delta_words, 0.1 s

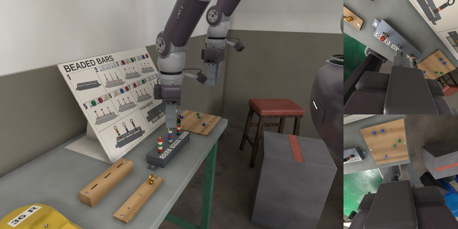R 154 229 837, 0 100 0, 46 0 89, 40. L -1 294 612, 0 100 1, -4 -1 100, 3. Base. Camera 389, 0 40 92, 100 -1 0

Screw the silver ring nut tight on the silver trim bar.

R right 0 L left 1 down 2 cw 27 tipleft 1 close 3 B500500500
